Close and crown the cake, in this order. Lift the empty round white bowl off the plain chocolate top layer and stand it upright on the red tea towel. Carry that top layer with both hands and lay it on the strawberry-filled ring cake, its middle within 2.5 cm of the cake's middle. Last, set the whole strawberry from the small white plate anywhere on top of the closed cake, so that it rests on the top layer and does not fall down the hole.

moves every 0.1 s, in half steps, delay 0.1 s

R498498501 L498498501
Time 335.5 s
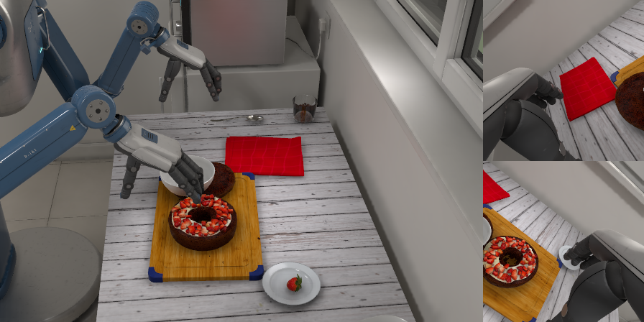C535 R452720539500600500599500511136t521485675i530648677m506649678r482650673l460647646e333698483 L458729673500600500401500488136t521515675i530352677m506351678r482350673l460353646e370756702

Lt500502500i500497499m500499500
Lt500512495i500483492m500492495r500496498l500499499
Lt498523488i500473482m500482488r500492495l499492495
Lt502530480i500470475m500474481r500474481l499484489
Lt505525480m500474480r500470478l497474478
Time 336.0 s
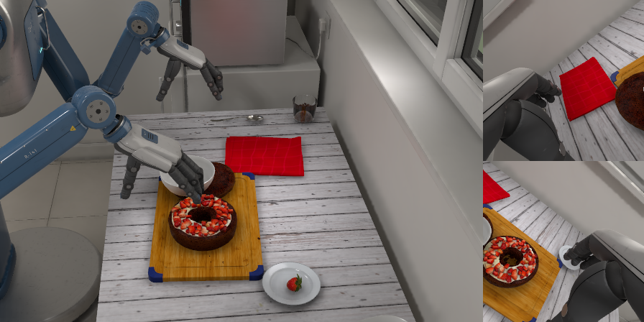C535 R452720539499600500599501511136t521485675i530648677m506649678r482650673l460647646e333698483 L458729673500600500401500488136t521528670i530336670m506342672r482346670l460353646e370756702

Lt503514486i500491489m500487486r500474478l496476476
Lt496505493i500496494m500492491r500489488l497484482
Lt496501497m500496494r500497494
Lt498500499i500501500m500499499r500502501l500498498
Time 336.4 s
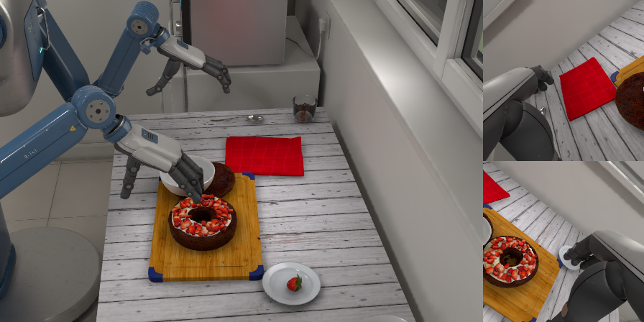C535 R452720539500600500599500511136t521485675i530648677m506649678r482650673l460647646e333698483 L458729673500600500401500488136t523552650i530317650m506319652r482314645l457326622e370756702

L497500487500502500500t500496502i500505505m500504505r500505506l501502502e507498506
L499506465500506500500t501495504m500504505e514496518
L499510440500510500500t501494504i500504505m500505505r500506505e527492532
L501514419498514499500t501498502i500501500m500501500e540484544
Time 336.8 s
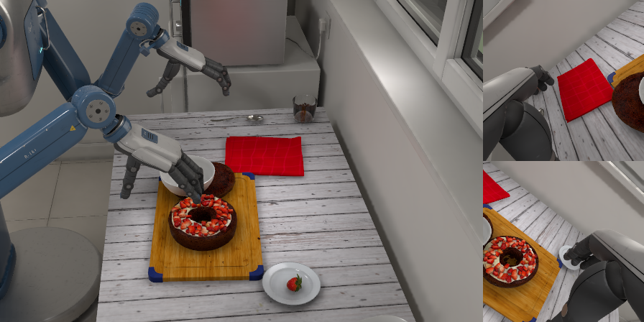C535 R452720539500600500599500511136t521485675i530648677m506649678r482650673l460647646e333698483 L459730669500600500400500490136t521549652i530320652m505320654r482319649l458327623e371756704

L499516411498516499500t500491507i500505503m500503502r500502502e549476548
L498516406498516499500t500499500i500499500m500499500e557470544
L498516406496514501500t500494503i500503502m500502501e552470524
L500516407496516501500t500502498i500500501m500501501e552466514
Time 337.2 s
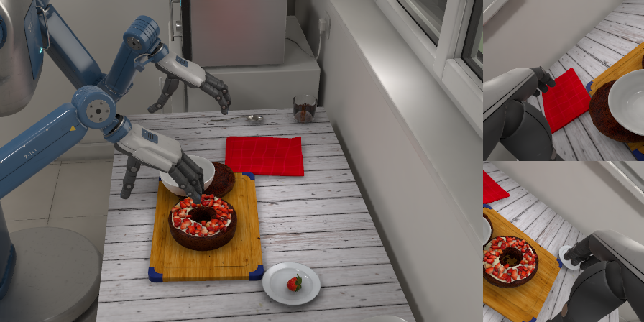C535 R452720539500600500599500511136t521485675i530648677m506649678r482650673l460647646e333698483 L459733653501600502400501500136t521542657i530324655m506322655r482322651l458327624e381751714

L498516404496516501500e559458518
L500516407496516499500m500500501e568448518
L499516409496516501500e571442515
R497496503 L499514409496514501500e564442502
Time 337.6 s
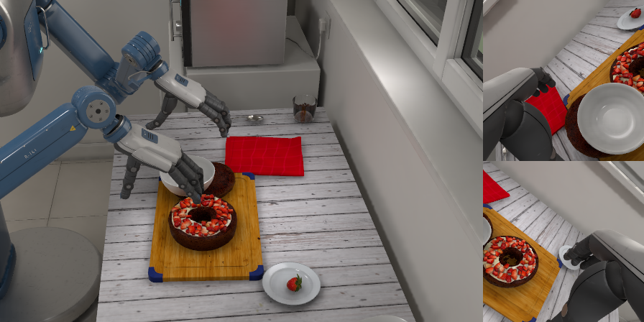C535 R452720539500600500599500511136t521485675i530648677m506649678r482650673l460647646e333698483 L460737632500600502401500511136t521543655i530323656m506323656r482322652l458327624e394742718

L498512423494512500500e540462484
L497506441494510498500e523478483
L499502467496506499500e515486491
Le507492498
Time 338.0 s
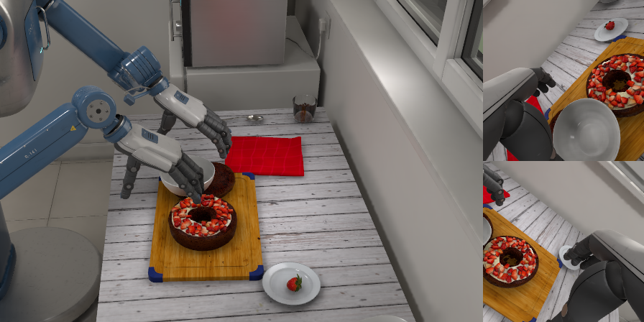C535 R452720539499600500599501511136t521485675i530648677m506649678r482650673l460647646e333698483 L460741613500600502402500522136t521544655i530323656m506323657r482322652l458327624e404732716

hold
hold
L498498501
hold
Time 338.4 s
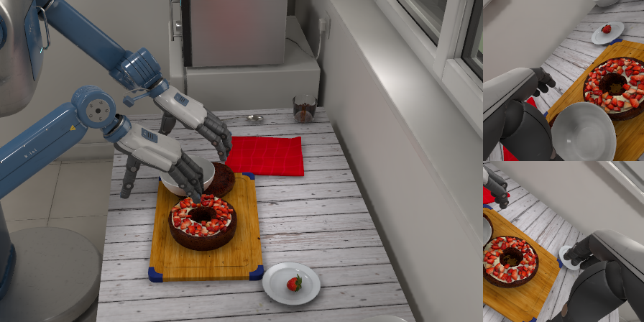C535 R452719539500600500599500511136t521485675i530648677m506649678r482650673l460647646e333698483 L461741611500600501403500523136t521544655i530323656m506323657r482322652l458327624e405731716

hold
L496496501
hold
L497496503
hold
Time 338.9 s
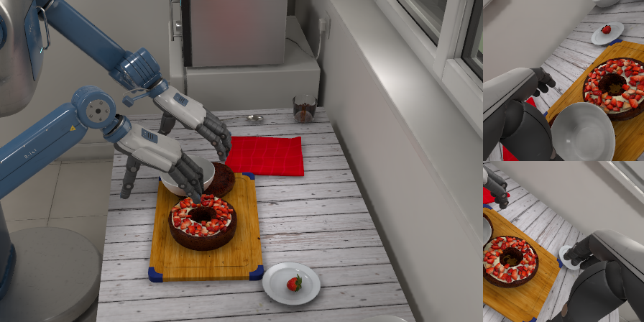C535 R452720539499600500599500511136t521485675i530648677m506649678r482650673l460647646e333698483 L460741611500600500403500523136t521544655i530323656m506323657r482322652l458327624e405731716

hold
L496522499t500499503i500502502m500502502r500503502l500499499
L496546499t500496507i500505505m500505505r500506505l501502502
L496560501t500495506l502505506
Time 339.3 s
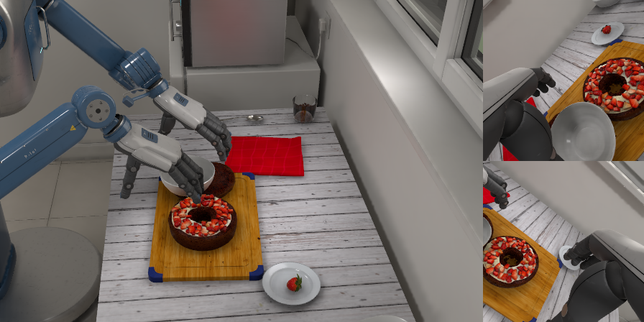C535 R452719539500600500599500511136t521485675i530648677m506649678r482650673l460647646e333698483 L460743611500600500403500523136t521544656i530324656m506323657r482323652l458327623e405732716

L496558501i500505505m500505505r500504504l502508508
L496552501t500498501i500505504m500505504r500504504l501502502e484516512
L496540501l500502502
L498522501t500499500l500501502
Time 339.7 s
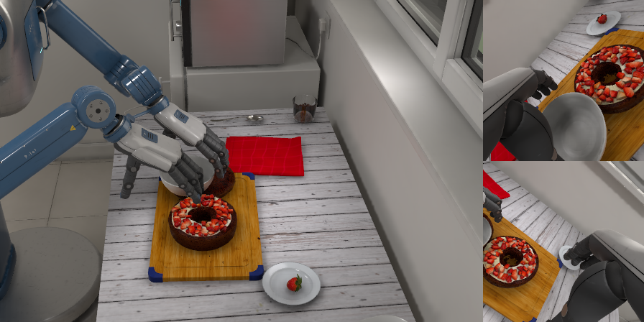C535 R452720539500600500599500511136t521485675i530648677m506649678r482650673l460647646e333698483 L460756611500600501403500523136t521538662i530330663m506330664r482329658l460333630e400736718

Lt500498500
Lt500498501
Lt500499501
hold
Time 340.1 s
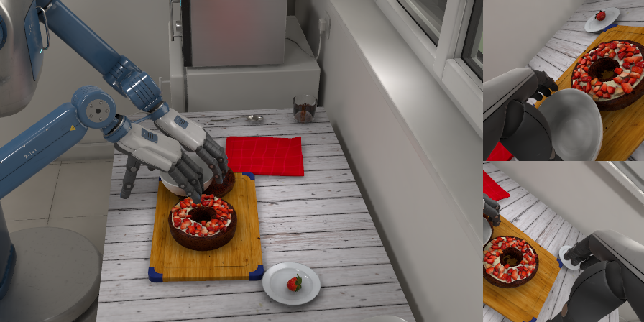C535 R452719539500600500599500511136t521485675i530648677m506649678r482650673l460647646e333698483 L460759610500600500403500523136t522536663i530332664m506332665r482331660l460336633e399737719

Lt500502499i500501501
Lt500497502i500503502m500502501
L499496504t500499500i501500500m500499500
Li500499499m500499500
hold
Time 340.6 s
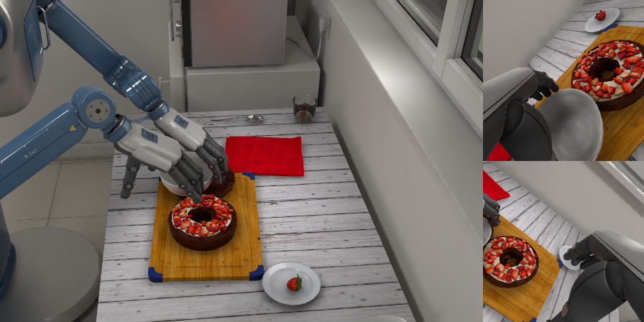C535 R452720539500600500599500511136t521485675i530648677m506649678r482650673l460647646e333698483 L460759611500600500403500523136t521534664i530334665m506333665r482331660l460336633e399737719

hold
Lt500497502i500503503m500504503r500504503l500505504
Lt500493504i500506505m500507505r500507506l500508507
Lt500490506i500509507m500510507r500510507l500510507
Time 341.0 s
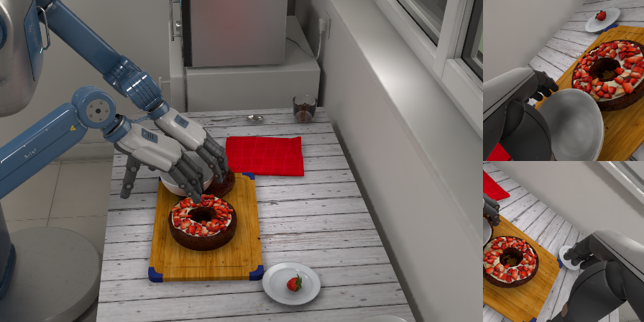C535 R452720539500600500599500511136t521485675i530648677m506649678r482650673l460647646e333698483 L460758611500600500403500523136t521534664i530334666m506334667r482333662l461341637e399737719

Lt500491506i500511507m500511507r500511507l499509506
Li500511507m500511507r500511506l500509506
Lt500496502i500511506m500511505r500511505l500505503
Lt500503498i500502501m500499500r500505503
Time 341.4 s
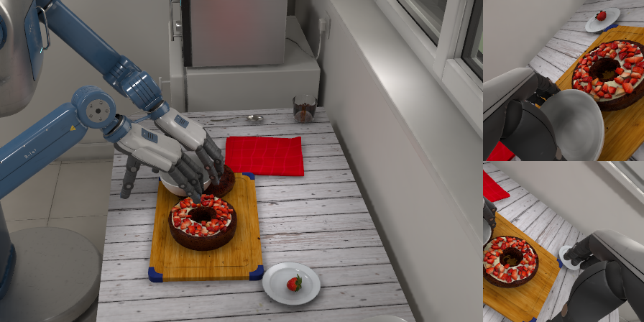C535 R452720539500600500599500511136t521485675i530648677m506649678r482650673l460647646e333698483 L460758611500600500403500523136t521525671i530344674m506348676r482347671l460352645e399737719

Lt500499499i500503500m500497498
Lt501491501i500504500m500498498
Lt501486504i500504500m500503500
Li500504500
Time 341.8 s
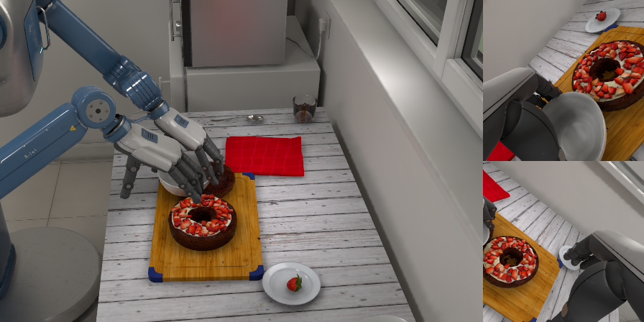C535 R452720539500600500599500511136t521485675i530648677m506649678r482650673l460647646e333698483 L460758611500600500403500523136t522525669i530346675m506347675r482350673l461358649e399737719

Lt499491502i499506501
L498500501t499493501i499507501
Lt499494501
hold
